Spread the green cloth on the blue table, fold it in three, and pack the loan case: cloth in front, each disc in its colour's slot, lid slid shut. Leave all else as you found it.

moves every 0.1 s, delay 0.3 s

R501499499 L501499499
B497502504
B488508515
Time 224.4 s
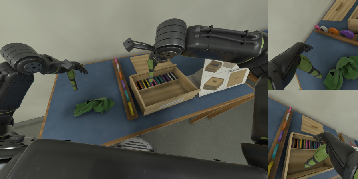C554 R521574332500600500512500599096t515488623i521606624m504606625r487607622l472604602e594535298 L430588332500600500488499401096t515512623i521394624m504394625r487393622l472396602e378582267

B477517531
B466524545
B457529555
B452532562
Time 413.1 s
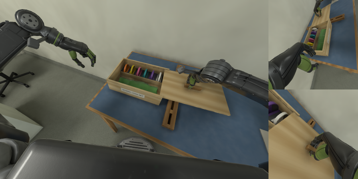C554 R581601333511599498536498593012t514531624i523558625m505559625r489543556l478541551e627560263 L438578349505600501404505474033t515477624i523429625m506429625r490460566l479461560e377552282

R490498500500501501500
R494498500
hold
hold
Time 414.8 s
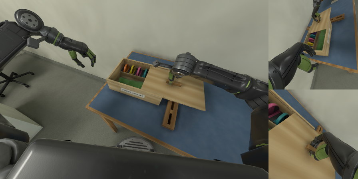C554 R551601342508600497538500592012t514532624i523558625m505559625r489543556l478541551e605564290 L438578349505600501404505474033t515477624i523429625m506429625r490460566l479461560e377552282

R455498515
R455497515
R456497515
R457498514
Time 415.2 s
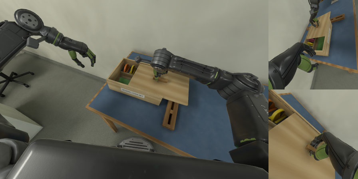C554 R532601350508600497538500592012t514532624i523559625m505559625r489543556l478541551e587565301 L438578349505600501404505474033t515477624i523429625m506429625r490460566l479461560e377551281

R464498511
R475498507
R486498503
R495498500
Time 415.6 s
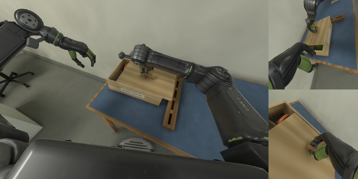C554 R512601357509600497538500592012t514532624i523559625m505559625r489543556l478541551e569564307 L438578349505600501404505474033t515477624i523429625m506429625r490460566l479461560e378551281

hold
hold
hold
R499498498
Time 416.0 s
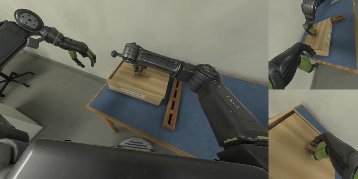C554 R509601359508600497538499592012t514532624i523559625m505559625r489543556l478541551e566564307 L438578349505600501404505474033t515477624i523429625m506429625r490460566l479461560e378551281

R497498499
R495498500
R494498500
R494497500
R494497500
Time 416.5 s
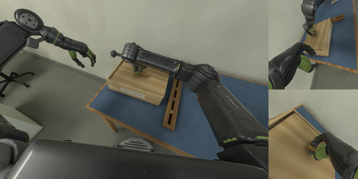C554 R507601360508600497538499592012t514532624i523559625m505559625r489543556l478541551e564564308 L438578349505600501404505474033t515477624i523429625m506429625r490460566l479461560e378551281

R494498500
R501498498
hold
hold
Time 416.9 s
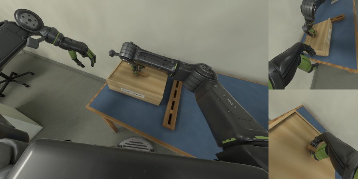C554 R505601360509600497539499592012t514532624i523559625m505559625r489543556l478541551e562564308 L438578349505600501404505474033t515477624i523429625m506429625r490460566l479461560e377552281

R501497498500500500500
hold
hold
R501499497t502517494i499492497m500492496
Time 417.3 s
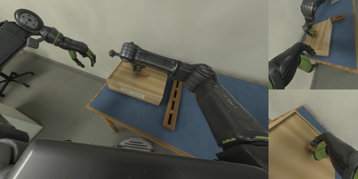C554 R506601360508600497538499592012t514532624i523559625m505559625r489543556l478541551e563564308 L438578349505600501404505474033t515477624i523429625m506429625r490460566l479461560e378552281

Rt500502500i500499500m500499500
Rt500498500i500502500m500502500
Rt500496500i500503500m500503500
Rt500492499i500508499m500508499r500499502l500499501
Rt500493500i500509499m500508499r500498503l500499503
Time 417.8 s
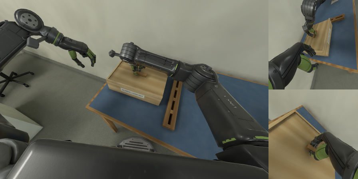C554 R506601360508600498538499592015t514531624i524561626m505561626r489543556l478541551e563564308 L438578349505600501404505474033t515477624i523429625m506429625r490460566l479461560e378551281

Rt500496500i500506500r500498506l501498506
Rm501502500r500500504
R502497499i500499500r500500504
R501492499t501501500i500499500l500500502e500492501
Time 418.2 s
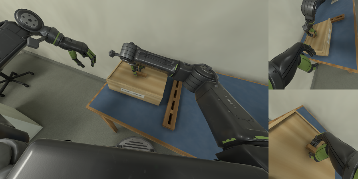C554 R506601360508600497538499592030t514524624i524569625m506569625r490542559l478540553e563564308 L438578349505600501404505474033t515477624i523429625m506429625r490460566l479461560e378552282

R502484498t501499500i500501500m500501500r500500502e502483502
R505477497r500500502l500500502e507473502
R512474493t500497500i500503500m500503500e513468501
R522475486r500499501e525467497 Le500501500
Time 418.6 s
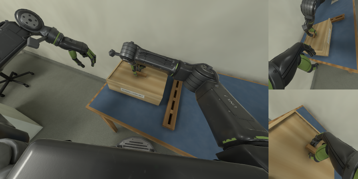C554 R506599360508600497538499592031t515524624i524569625m506570625r490542563l478539557e564560308 L438578349505600501404505474033t515477624i523429625m506429625r490460566l479461560e378552282

R532478480t500496500i500504500m500503500l501500501e534466493
R539481475r500499501e541469488
R542482473t500496500i500504500m500504500e543474484
R543483473e541473480
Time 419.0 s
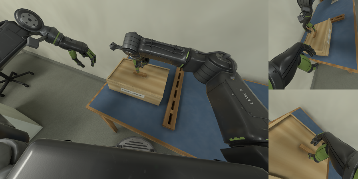C554 R515588354508600498538499592037t515521624i524573625m506573625r490541565l478539559e574546307 L438578349505600501404505474033t515477624i523429625m506429625r490460566l479461560e378552282

R542483473t500496500i500503500m500504500e541477477
R542483473e540486475
R542482473t500496500i500504500m500504500e539492473
R543483473i500503500e538486467
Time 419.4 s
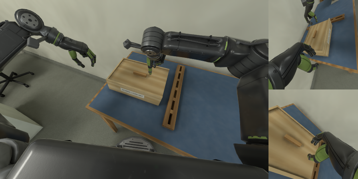C554 R532581343508600498538499592045t515517624i524577625m506577625r490540566l479539560e593535299 L438578349505600501404505474033t515477624i523429625m506429625r490460566l479461560e378552282

R542483474t500497500i500503500m500503500e536485464
R539483475
R533486478
R525490484
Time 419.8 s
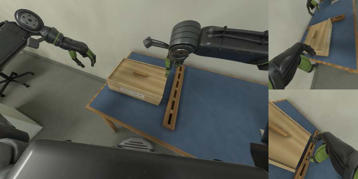C554 R548574333508600498538499592052t515513624i524580625m506581625r490540566l479539560e610529284 L438578349505600501404505474033t515477624i523429625m506429625r490460566l479461560e378552282

R515494491
R506497496
hold
hold
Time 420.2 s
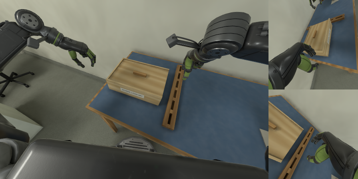C554 R560569325507600498538499592055t515512624i524581625m506582625r490540566l479539560e618530274 L438578349505600501404505474033t515477624i523429625m506429625r490460566l479461560e377552282

hold
hold
hold
hold
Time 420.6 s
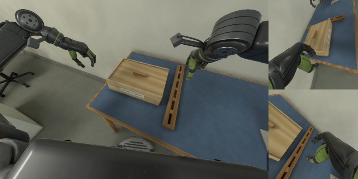C554 R561569325508600497538499592055t515512624i524581625m506582625r490540566l479539560e619530274 L438578349505600501404505474033t515477624i523429625m506429625r490460566l479461560e378552282

hold
hold
hold
hold
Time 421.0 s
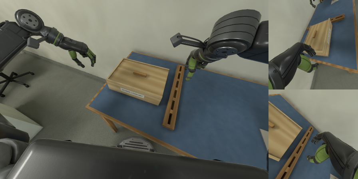C554 R561569325508600498538499592055t515512624i524581625m506582625r490540566l479539560e619530274 L438578349505600501404505474033t515477624i523429625m506429625r490460566l479461560e378552282

hold
hold
hold
hold
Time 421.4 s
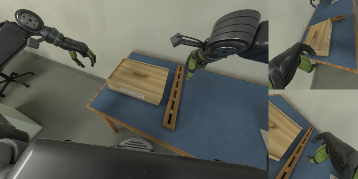C554 R561569325508600497538499592055t515512624i524581625m506582625r490540566l479539560e619530274 L438578349505600501404505474033t515477624i523429625m506429625r490460566l479461560e378552282

done
